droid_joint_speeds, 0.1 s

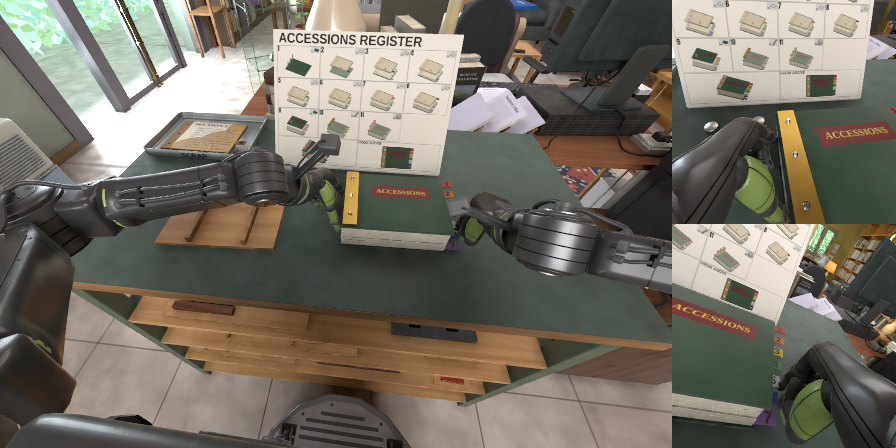R joints 91 61 -98 135 35 -76 101, 460 -190 28, 24 16 -96, 95 -24 20, 0, tips 21 44 80, 15 59 127, 6 44 75, -10 40 66, -20 34 61. L joints 76 43 -80 119 47 -63 106, 490 36 36, 4 -60 -80, -98 -18 8, 57, tips -9 -1 121, 10 -102 124, 6 -44 71, -10 -40 63, -21 -39 57. Torso joints 324. Base. Head 7 49. Camera 100 9 430, 65 8 -75, 12 -99 0

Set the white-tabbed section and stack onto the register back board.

[0.00, 0.04, 0.00, -0.03, 0.01, 0.05, -0.04, 1.00, 0.000, 0.000, 0.000, 0.000, 0.000, 0.000, 0.000, 0.000, 0.000, 0.000, 0.000, 0.000, 0.000, 0.000, 0.000, -0.01, 0.06, -0.01, -0.01, 0.02, 0.11, -0.13, 0.41, 0.000, 0.000, 0.000, 0.000, 0.000, 0.000, 0.000, 0.000, 0.000, 0.000, 0.000, 0.000, 0.000, 0.000, 0.000, -0.001, 0.000, 0.000, 0.00, 0.00, 0.00]
